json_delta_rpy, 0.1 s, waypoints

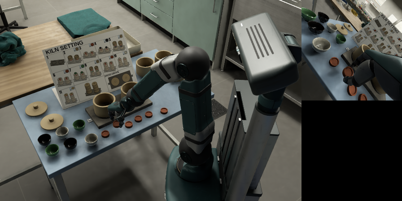R 390 -231 53, 0 0 -100, 80 -61 0, 18, tips 15 24 125, 15 70 126, 6 44 65. Base. Camera 156 680 1006, 7 -75 -66, -100 -9 0

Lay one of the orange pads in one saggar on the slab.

{"arm": {"position": {"x": 10.9, "y": -9.1, "z": 50.0}, "rotation": {"roll": 0.0, "pitch": 0.1, "yaw": 0.0}, "grip": 0.03, "thumb": {"thumb_x": 0.6, "thumb_y": 7.0, "thumb_z": -1.2}, "index": {"index_x": 0.8, "index_y": -6.9, "index_z": -1.2}, "middle": {"middle_x": 0.0, "middle_y": 0.2, "middle_z": -0.4}}, "base": {"forward": 0.4, "left": 0.0, "turn_left": 0.0}}
